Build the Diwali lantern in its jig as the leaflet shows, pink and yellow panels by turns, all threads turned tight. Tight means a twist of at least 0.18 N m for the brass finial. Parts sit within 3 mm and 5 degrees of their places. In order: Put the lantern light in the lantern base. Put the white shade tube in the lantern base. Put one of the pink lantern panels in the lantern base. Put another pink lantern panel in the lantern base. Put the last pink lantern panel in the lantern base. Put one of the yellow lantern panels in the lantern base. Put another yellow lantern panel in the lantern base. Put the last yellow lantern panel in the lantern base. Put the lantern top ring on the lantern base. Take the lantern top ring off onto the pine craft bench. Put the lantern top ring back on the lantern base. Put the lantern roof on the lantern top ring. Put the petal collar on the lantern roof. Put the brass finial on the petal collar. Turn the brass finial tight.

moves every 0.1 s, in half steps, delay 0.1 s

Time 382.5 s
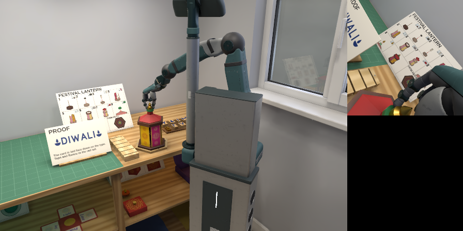C522 R466624597497600502417496556004t504533624i525560625m507545569e561536538

Rt512510497i494492497
Rt511511497i495491497
Rt510512497i496490497
Rt505500500i497501500
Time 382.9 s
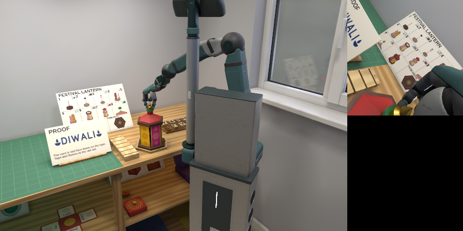C522 R466624597497600502417496556009t511530625i517563625m507545569e561536538

Rt503497499i498504499
Rt502496499i500505499
Rt498497500i502504500
Rt492499500i508501500
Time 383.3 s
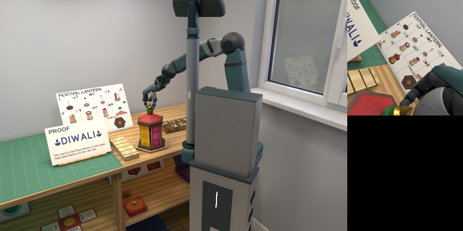C522 R466624597497600502417496556015t515526624i515568625m507545569e561536538

Rt487504500i513497500
Rt486507500i513493500
Rt491508500i508492500
Rt500510499i501491499
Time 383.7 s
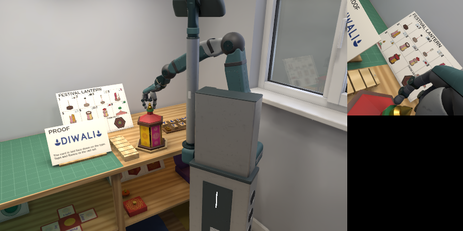C522 R466624597497600502417496556008t499531624i530563625m507545569e561536538

Rt507512499i495489498
Rt509512498i493489497
R500500500t510507500i495492498
Rt510506499i495493497
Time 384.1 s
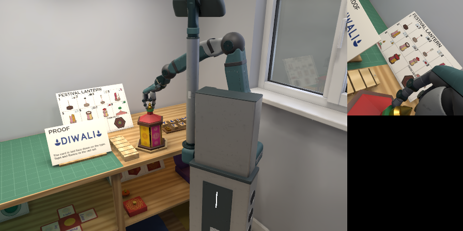C522 R466624597497600502417496556001t501536624i528558625m507545569e561536538

Rt511506499i495493497
Rt511507498i494493497
Rt511508497i494493496
Rt512509497i494492497
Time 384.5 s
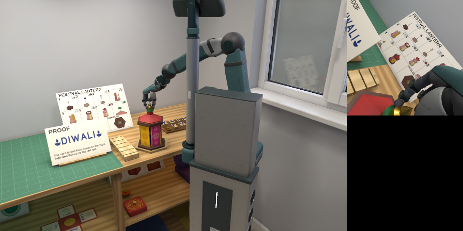C522 R466624597497600502417496556005t505532624i524561625m507545569e561536538

Rt512510497i495491497
Rt511511497i496490497
hold
Rt503499500i498502500
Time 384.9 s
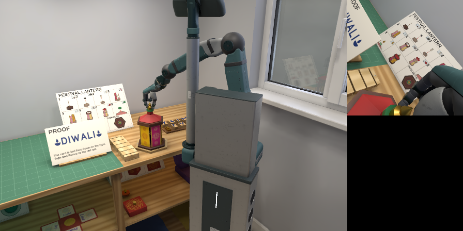C522 R466624597497600502417496556010t513529625i516564625m507545569e561536538

Rt501496500i499505500
Ri501505500
Rt495498499i505503499
Rt489502500i511499500
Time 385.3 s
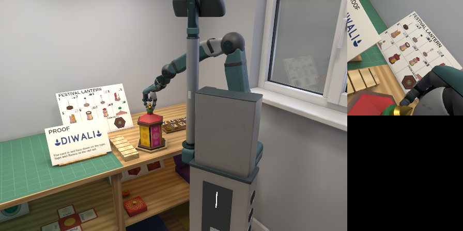C522 R466624597497600502417496556015t514526625i516568625m507545569e561536538

Rt486506500i514494500
Rt489508500i511492500
Rt496509499i503492499
Rt504511499i496490498
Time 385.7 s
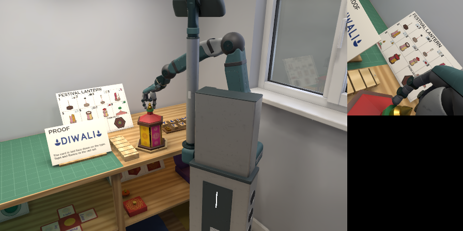C522 R466624597497600502417496556007t500532624i531562625m507545569e561536538

Rt509512498i493488497
Rt510507500i495492498
Rt510507499
Rt510507499i495493497
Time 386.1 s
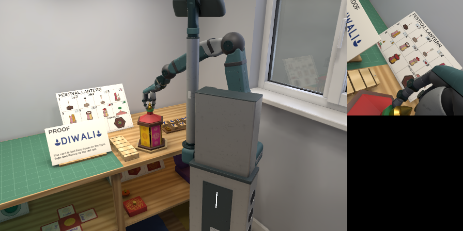C522 R466624597497600502417496556002t502535624i527559625m507545569e561536538

Rt511507498i495493497
Rt512508498i494493497
Rt512508497i494492496
Rt512510497i494492497
